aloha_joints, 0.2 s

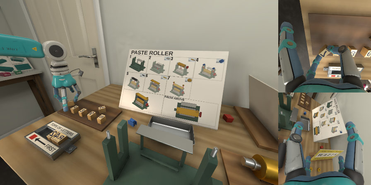R joints 16 67 3 128 -81 57 -103, 419 -253 310, 47 75 -47, 83 -55 -5, 126, tips 0 -73 123, 72 0 123, 0 72 123, -72 0 123. L joints 37 72 -46 90 -102 81 -24, 438 475 55, -1 1 -100, 68 -73 -1, 23, tips 0 18 123, 91 0 112, 0 -19 123, -89 0 115. Torso joints 490. Camera 162 32 295, 84 31 -44, 35 -94 0
[0.651, 1.263, -0.801, 1.578, -1.776, 1.405, -0.417, 0.19, 0.000, 0.018, 0.123, 0.091, 0.000, 0.112, 0.000, -0.019, 0.123, -0.089, 0.000, 0.115, 0.272, 1.172, 0.056, 2.227, -1.421, 0.996, -1.797, 1.00, 0.000, -0.073, 0.123, 0.072, 0.000, 0.123, 0.000, 0.072, 0.123, -0.072, 0.000, 0.123, 0.490]

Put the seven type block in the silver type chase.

[0.640, 1.316, -0.797, 1.674, -1.755, 1.409, -0.571, 0.07, 0.000, 0.009, 0.120, 0.086, 0.000, 0.116, 0.000, -0.007, 0.119, -0.084, 0.000, 0.118, 0.271, 1.173, 0.056, 2.228, -1.421, 0.996, -1.796, 1.00, 0.000, -0.073, 0.123, 0.072, 0.000, 0.123, 0.000, 0.072, 0.123, -0.072, 0.000, 0.123, 0.490]
